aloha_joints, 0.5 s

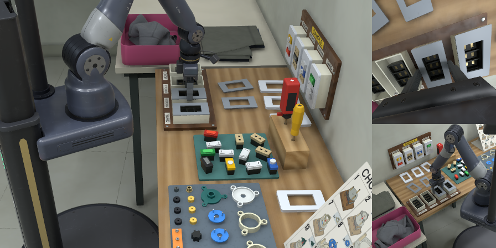R joints -6 40 108 0 32 30, 418 36 59, -1 0 -100, -41 -91 1, 69. Torso joints 532. Base. Camera -271 -1237 943, 38 72 -58, 89 -46 2
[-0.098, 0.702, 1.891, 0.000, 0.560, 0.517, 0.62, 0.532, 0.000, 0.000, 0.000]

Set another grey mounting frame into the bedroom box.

[-0.095, 0.704, 1.890, 0.001, 0.558, 0.515, 0.76, 0.532, 0.000, 0.000, 0.000]
